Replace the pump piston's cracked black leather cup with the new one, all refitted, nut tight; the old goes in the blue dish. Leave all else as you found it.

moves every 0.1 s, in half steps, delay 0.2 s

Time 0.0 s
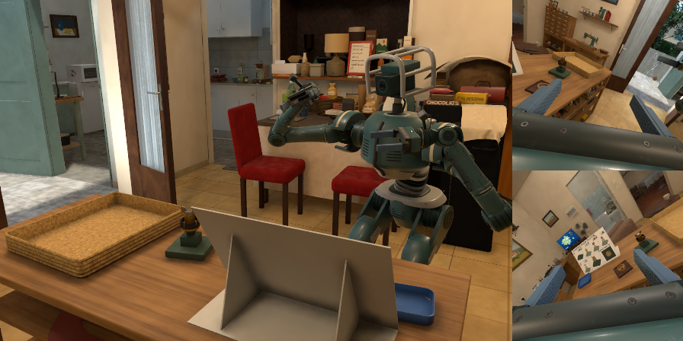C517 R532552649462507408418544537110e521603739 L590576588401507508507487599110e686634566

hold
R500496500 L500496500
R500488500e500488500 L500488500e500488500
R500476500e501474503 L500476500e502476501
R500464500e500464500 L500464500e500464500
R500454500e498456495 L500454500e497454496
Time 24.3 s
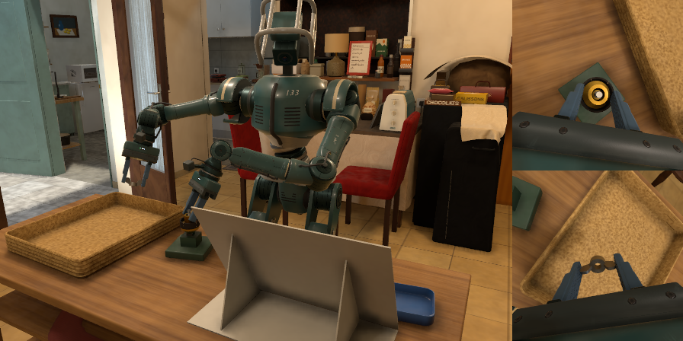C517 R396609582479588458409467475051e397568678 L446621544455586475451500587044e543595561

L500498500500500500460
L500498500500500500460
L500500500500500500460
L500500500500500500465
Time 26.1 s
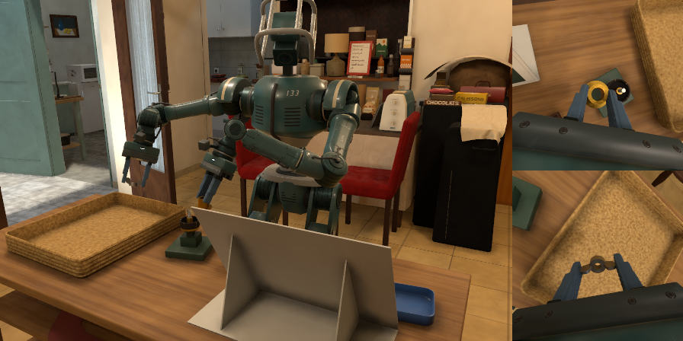C517 R396609582479588458409467475051e397568678 L461606534458585469440500580029e550590554

L547582468500488500500
L538586474500490498500
L525586485
L515584493500498500500
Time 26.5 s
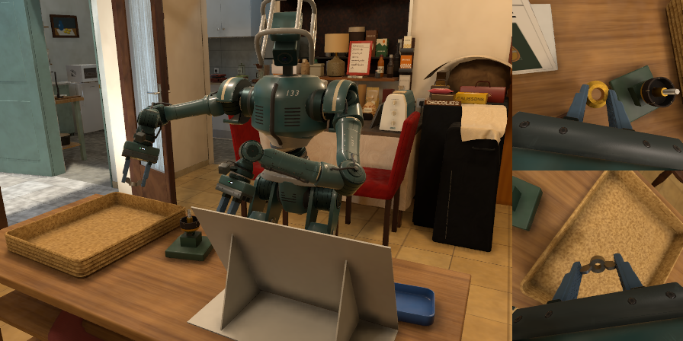C517 R396609582479588458409467475051e397568678 L472621526462586465432500574029e564597555

L506572499
L502558502
L498540502
L500526502
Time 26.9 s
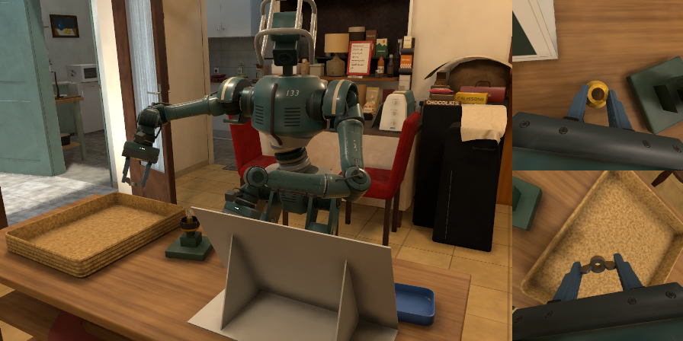C517 R396609582479588458409467475051e397568678 L475639524463586465431500572029e569603559

L500512500
hold
hold
L500500500
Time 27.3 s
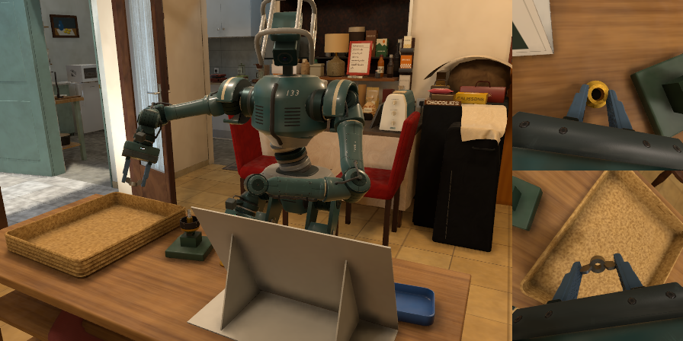C517 R396609582479588458409467475051e397568678 L475643524462585464431500572029e569605561

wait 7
L500500500500500500540
L500500500500500500540
L500500500500500500540
hold
hold
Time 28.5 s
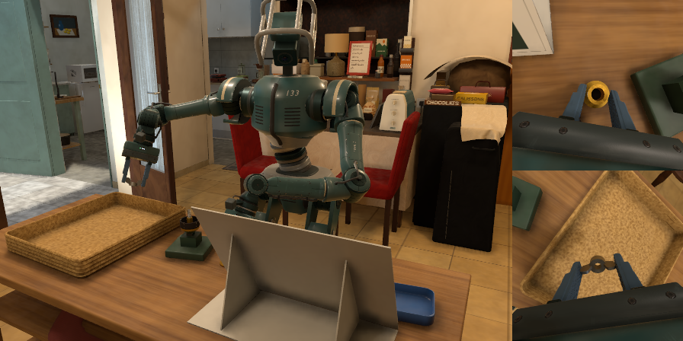C517 R396609582479588458409467475051e397568678 L475643524463586464431500572041e569605560

hold
hold
hold
hold
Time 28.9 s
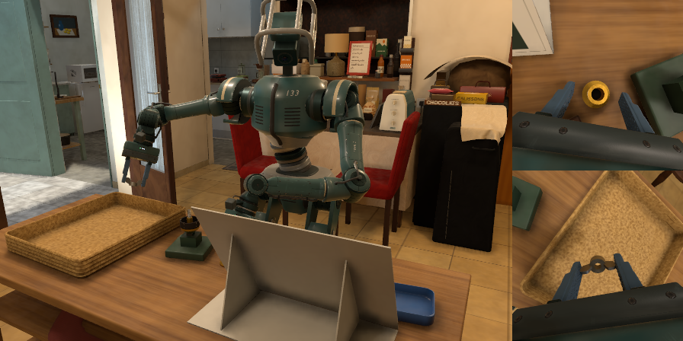C517 R396609582479588458409467475051e397568678 L475643524463586464431500572072e569605560

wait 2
L505490503
L512476508
L516452517
L517430525
L501422535500504500500
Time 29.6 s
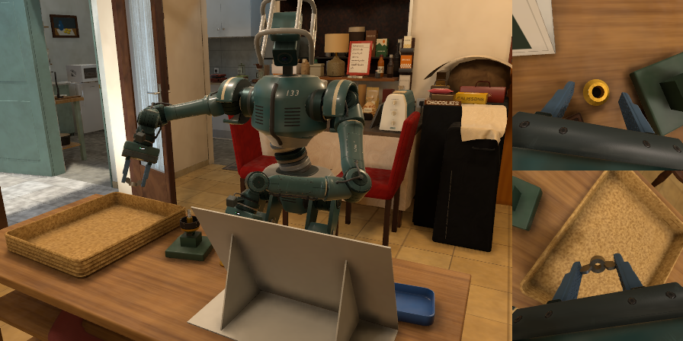C517 R396609582479588458409467475051e397568678 L476641525463586464431500572072e570604560

L469428547500512500500
L442438556500518500500
L430448557500518500500
L427454553502518500500
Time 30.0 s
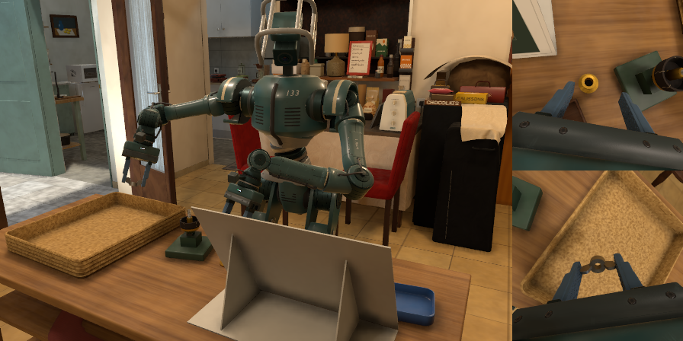C517 R396608582479588458409467475051e397568678 L475625533461585466434500575072e569601557

L433458550500518500500
L445464542500516500500
L461476528500510500500
L477486517500506500500
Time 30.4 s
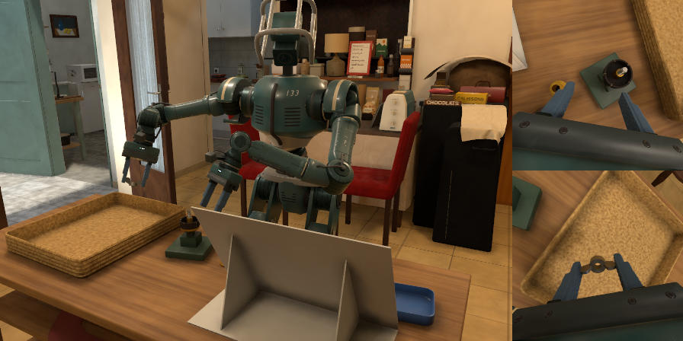C517 R396609582479588458409467475051e397568678 L460614545457585472445500584072e554596557

hold
hold
hold
hold
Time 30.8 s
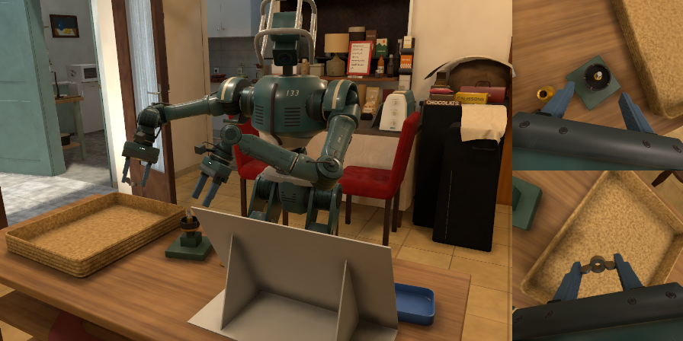C517 R396609582479588458409467475051e397568678 L454611549456586474450500587072e548594557

L493512495
L486526491
L480536490
L479540488
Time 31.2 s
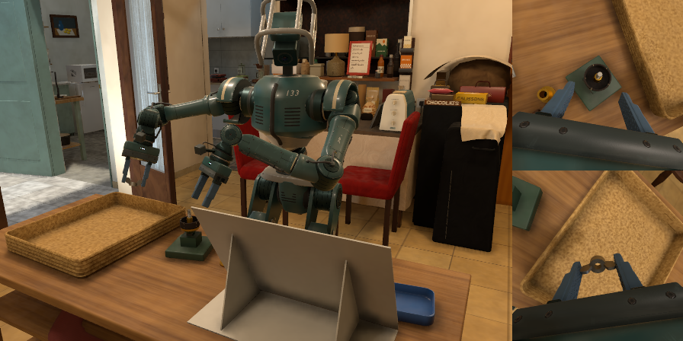C517 R396609582479588458409467475051e397568678 L454612549455586474450500586072e548594558

L479542488
L479540488
L482534489
L486526493
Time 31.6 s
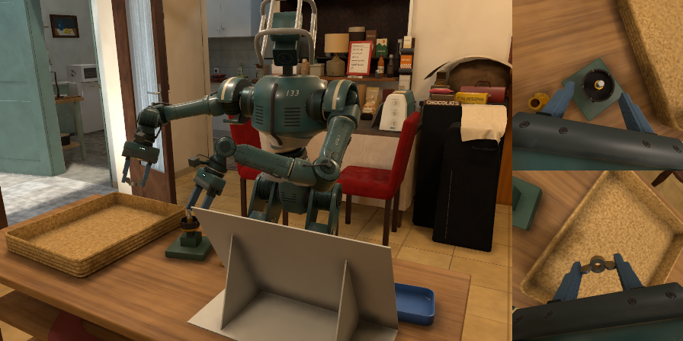C517 R396609582479588458409467475051e397568678 L449620546456586474450500586072e546596560

L493514495
L498504498
hold
hold
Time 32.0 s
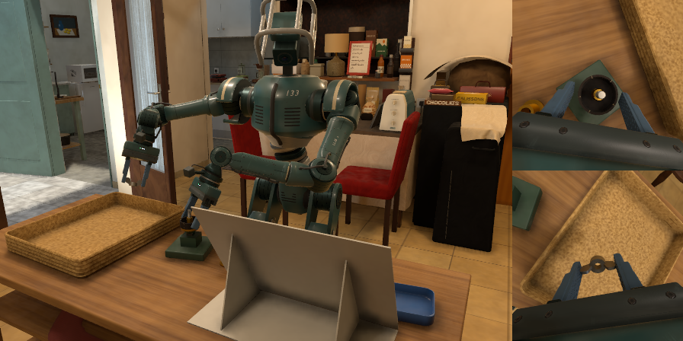C517 R396609582479588458409467475051e397568678 L446626544456586474450500586072e544597561

L500498500500500500460
L500498500500500500460
L500500500500500500460
L500500500500500500460
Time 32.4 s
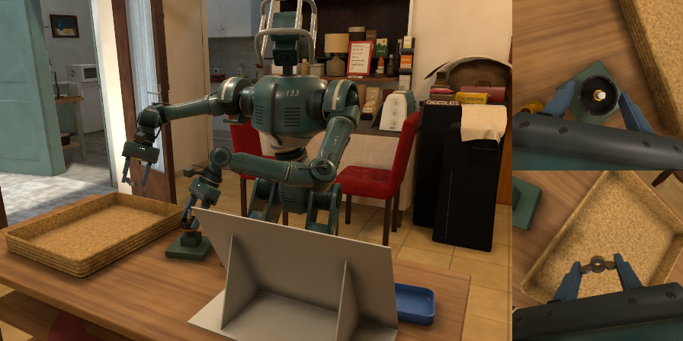C517 R396609582479588458409467475051e397568678 L446626544456586474450500586066e544597561

L500500500500500500490
L500500500500500500490
L500500500500500500490
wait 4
L500480500
L502456500
L504430497500498500500e492478489
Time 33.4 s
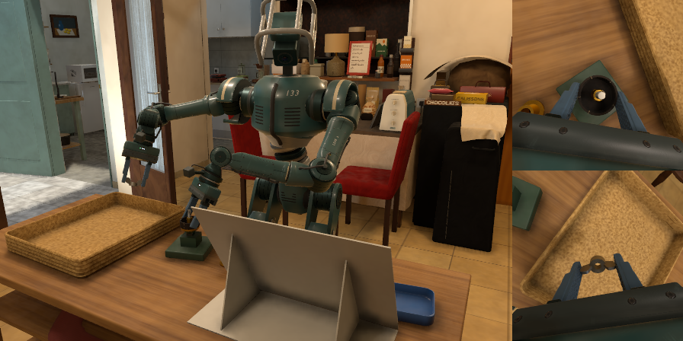C517 R396609582479588458409467475051e397568678 L446626544456586474450500586057e544596561

L513418491500496500500e493472485
L542434477500490500500e520482480
L574466461500484500500
L591494453502480500500
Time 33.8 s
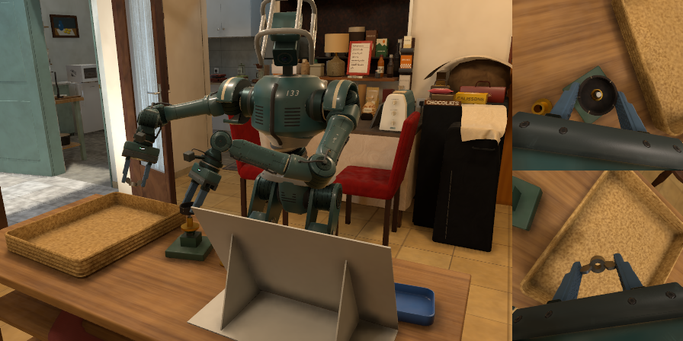C517 R396609582479588458409467475051e397568678 L447612544456585473449500586057e543592559

L594508451502478498500
L595514453500476498500
L595516453500476500500
L595516453500478500500
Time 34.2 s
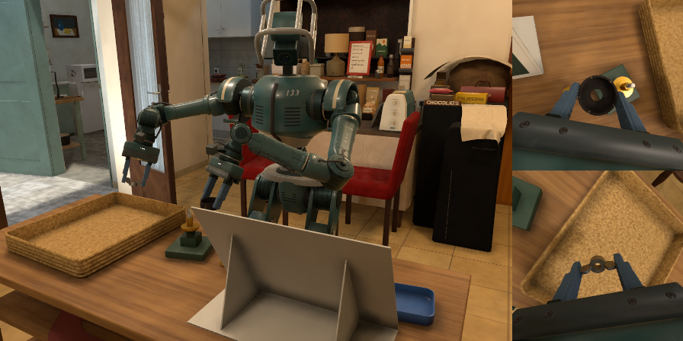C517 R396609582479588458409467475051e397568678 L466608534460586468437500578057e557593554

L596516450500478498500
L596516450500478498500
L595516453500478500500e573506510
L595516453500476500500
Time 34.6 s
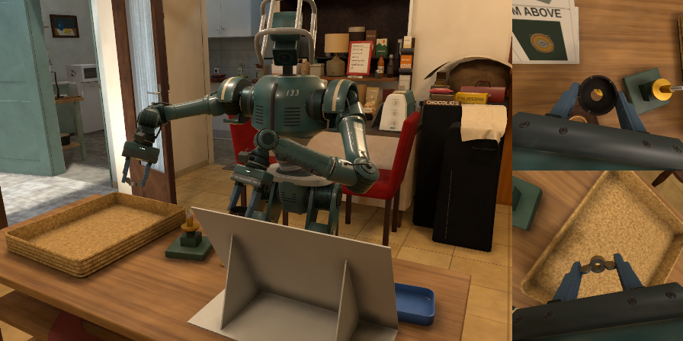C517 R396609582479588458409467475051e397568678 L487612524466585461424500565057e575595553

L596516452500476498500
L595514453500478498500
L596516452500478500500
L598516452500476500500
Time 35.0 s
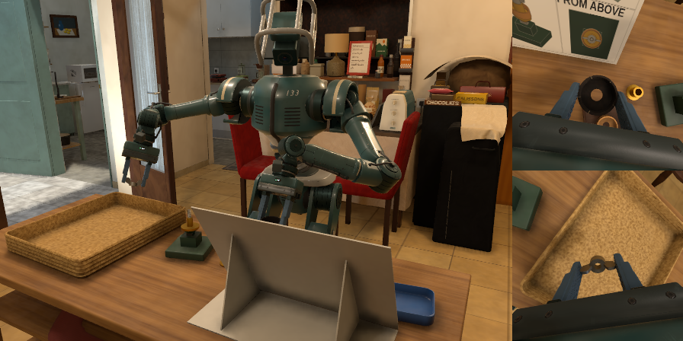C517 R396609582479588458409467475051e397568678 L508615513473585455414500551057e591595556

L597516454500476498500
L596516452500478498500
L596514452500478500500
L595514454500478500500
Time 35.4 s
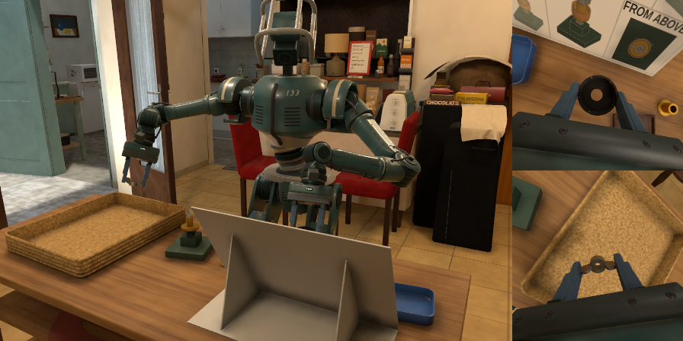C517 R396609582479588458409467475051e397568678 L530618503482586451406500535057e606592560

L597516454500476498500
L596516452500476498500
L596514452500478500500
L593514457500480500500
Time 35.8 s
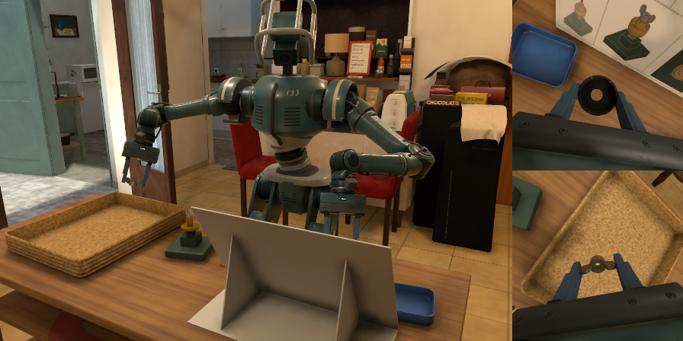C517 R396609582479588458409467475051e397568678 L551622493491586449402500518057e617588564

L584512461500480498500
L561510469500484498500
L541506480500490500500
L522504489
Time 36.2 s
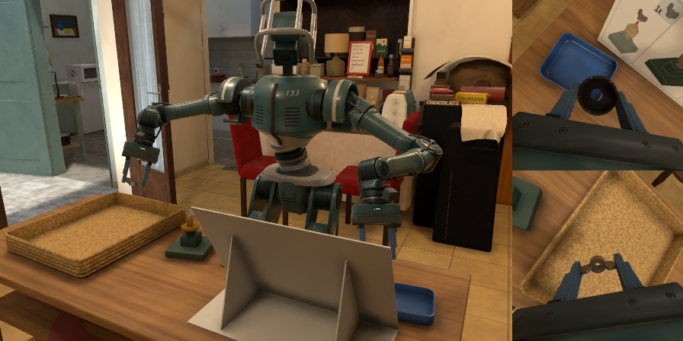C517 R396608582479588458409467475051e397568678 L571625483499586449400500502057e623584567

hold
hold
hold
L503512485
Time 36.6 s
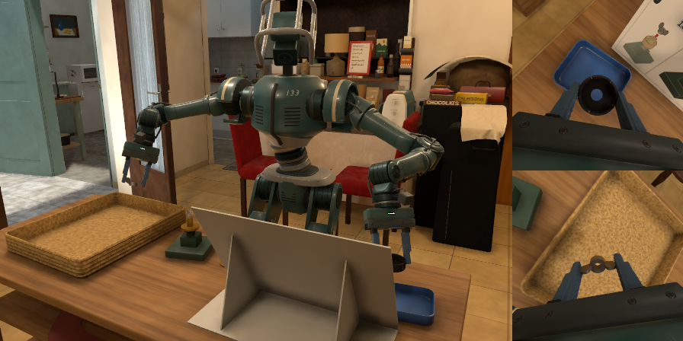C517 R396609582479588458409467475051e397568678 L577626480501586449400500498057e624583567

L508528468
L509546453
L509556451
L506562468
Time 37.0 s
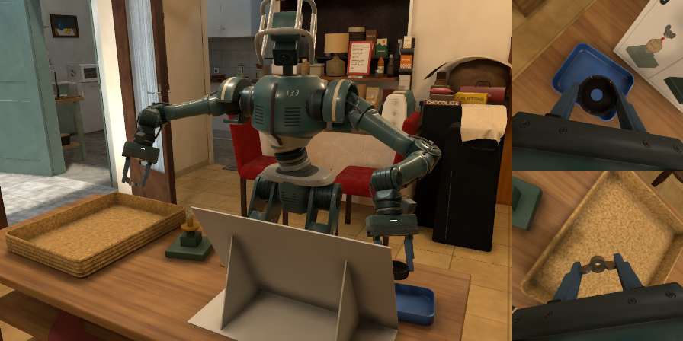C517 R396609582479588458409467475051e397568678 L578630475501586449400500498057e621585566

L504560489
L502548500
L500530502
hold
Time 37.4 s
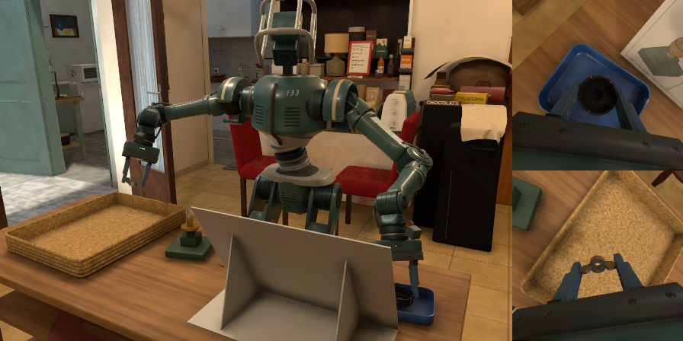C517 R396609582479588458409467475051e397568678 L579643469501586449400500498057e615590564

L498504500
hold
hold
L500502500500500500511
hold
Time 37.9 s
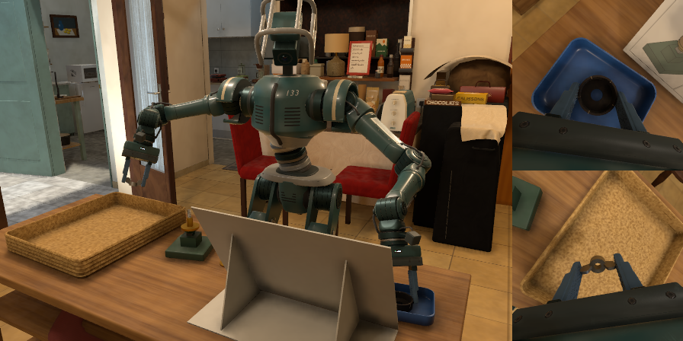C517 R396609583479588458409467475051e397568678 L579645469501586448400500498057e614592564

hold
hold
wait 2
L499490504
L498472513
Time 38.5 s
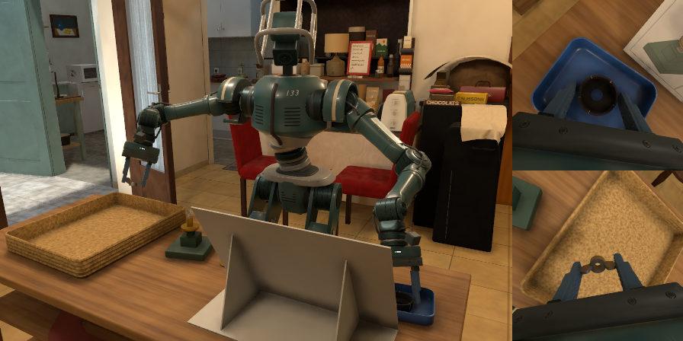C517 R396609582479588458409467475051e397568678 L579646469501586448400500498068e614592564

L499450525
L495432538
L479428549502506500500
L455444562502514500500
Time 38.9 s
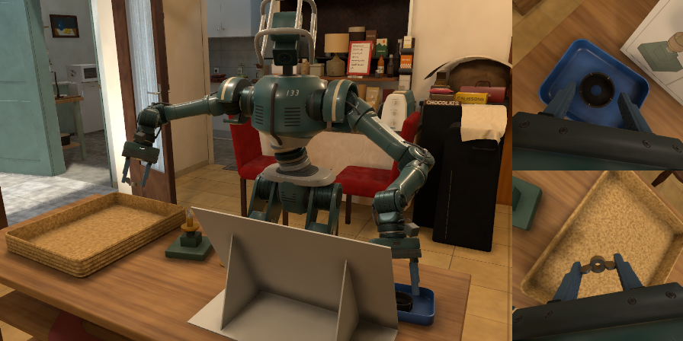C517 R396609582479588458409467475051e397568678 L579640472501585448400500498068e618589565

L436462570502520500500
L427474572502522500500
L423480573502522500500
L421482573502524502500
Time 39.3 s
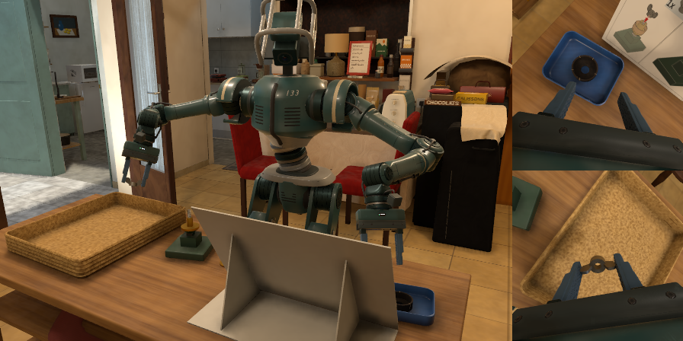C517 R396609582479588458409467475051e397568678 L570627485497586449400500507068e624583568

L419484575502524502500
L423486573502524500500
L421492573502524500500
L421500575504524499500
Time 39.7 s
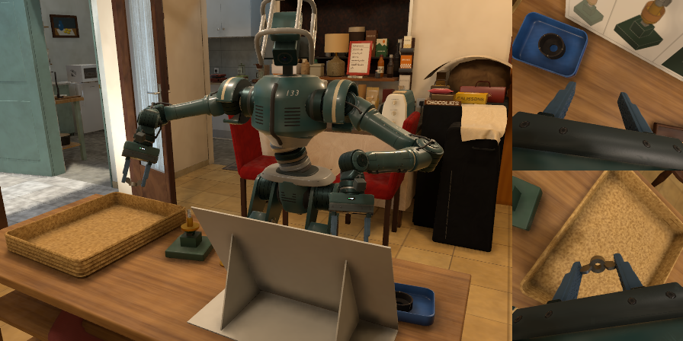C517 R396609582479588458409467475051e397568678 L553623502488586451403501524068e624585568

L423508575502524502500
L423516575502524502500
L423520575502522500500
L423518575502522500500
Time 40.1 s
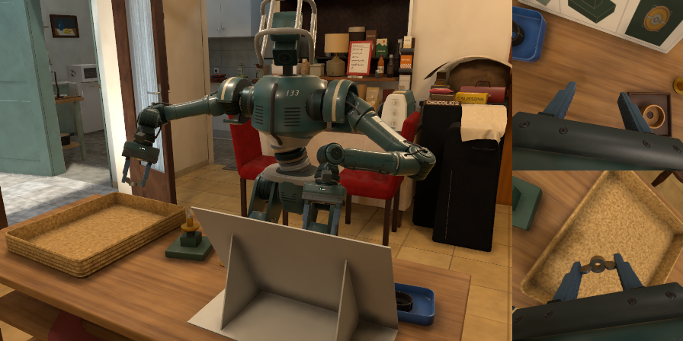C517 R396609582479588458409467475051e397568678 L536623518480587455409501541068e617590566

L425518572502522500500
L430518567502522500500
L440516559502520502500
L457510541502514502500
